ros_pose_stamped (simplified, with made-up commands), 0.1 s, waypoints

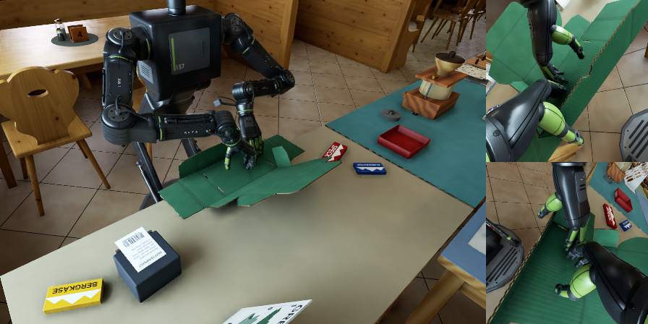R 398 -18 810, -8 -15 -99, 8 99 -15, 67, tips 15 14 125, 20 93 126, 4 98 127, -12 81 122, -28 85 110. L 335 73 800, -5 2 -100, -93 36 6, 96, tips 15 10 124, 21 -106 124, 4 -105 125, -13 -107 122, -28 -104 102. Base. Camera 1067 -601 1517, -58 53 -62, 64 76 6
right_pose: {position: {x: 0.3984, y: -0.0183, z: 0.8103}, orientation: {x: -0.042, y: -0.996, z: 0.075, w: 0.038}}
right_gripper: {position: 0.0669}
right_thumb: {thumb_x: 0.0151, thumb_y: 0.0135, thumb_z: 0.1246}
right_index: {index_x: 0.0202, index_y: 0.0928, index_z: 0.1256}
right_middle: {middle_x: 0.0041, middle_y: 0.0981, middle_z: 0.1274}
right_ring: {ring_x: -0.0125, ring_y: 0.0814, ring_z: 0.1217}
right_little: {little_x: -0.0281, little_y: 0.0851, little_z: 0.1100}
left_pose: {position: {x: 0.3346, y: 0.0731, z: 0.7998}, orientation: {x: 0.566, y: -0.824, z: -0.023, w: 0.017}}
left_gripper: {position: 0.0960}
left_thumb: {thumb_x: 0.0150, thumb_y: 0.0102, thumb_z: 0.1236}
left_index: {index_x: 0.0208, index_y: -0.1055, index_z: 0.1243}
left_middle: {middle_x: 0.0037, middle_y: -0.1049, middle_z: 0.1245}
left_ring: {ring_x: -0.0129, ring_y: -0.1065, ring_z: 0.1218}
left_little: {little_x: -0.0280, little_y: -0.1042, little_z: 0.1023}
base: {forward: 0.0000, left: 0.0000, turn_left: 0.000}

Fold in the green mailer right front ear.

right_pose: {position: {x: 0.4009, y: -0.0465, z: 0.8503}, orientation: {x: -0.061, y: -0.995, z: 0.044, w: 0.068}}
right_gripper: {position: 0.0801}
right_thumb: {thumb_x: 0.0151, thumb_y: 0.0030, thumb_z: 0.1243}
right_index: {index_x: 0.0211, index_y: 0.0924, index_z: 0.1253}
right_middle: {middle_x: 0.0041, middle_y: 0.0978, middle_z: 0.1252}
right_ring: {ring_x: -0.0125, ring_y: 0.0909, ring_z: 0.1214}
right_little: {little_x: -0.0279, little_y: 0.0931, little_z: 0.1075}
left_pose: {position: {x: 0.3336, y: 0.0753, z: 0.7915}, orientation: {x: 0.564, y: -0.824, z: -0.034, w: 0.025}}
left_thumb: {thumb_x: 0.0144, thumb_y: 0.0110, thumb_z: 0.1236}
left_middle: {middle_x: 0.0037, middle_y: -0.1064, middle_z: 0.1255}
left_ring: {ring_x: -0.0129, ring_y: -0.1067, ring_z: 0.1218}
left_little: {little_x: -0.0279, little_y: -0.1029, little_z: 0.1030}
base: {forward: -0.0001, left: 0.0004, turn_left: 0.000}
